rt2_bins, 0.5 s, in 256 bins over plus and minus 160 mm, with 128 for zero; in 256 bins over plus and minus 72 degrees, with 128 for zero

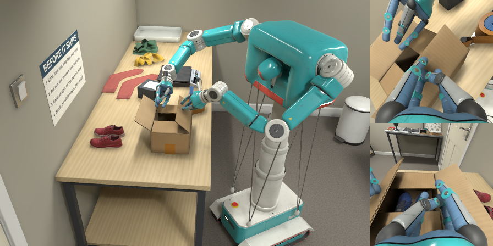R 581 -191 187, 55 79 -25, 54 -57 -62, 0, tips 0 21 111, 18 0 131, 0 23 129, -18 0 131. L 480 -124 182, 33 -71 -62, -75 -60 29, 0, tips 0 -16 113, 18 0 131, 0 -19 130, -18 0 131. Base. Camera 1095 1098 997, -37 -74 -56, -90 44 1

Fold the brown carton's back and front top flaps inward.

0 110 47 128 130 127 126 255 128 128 128 128 128 128 128 128 128 128 128 128 139 122 114 125 149 145 255 128 129 127 128 128 128 128 129 127 128 128 128 128 128 128
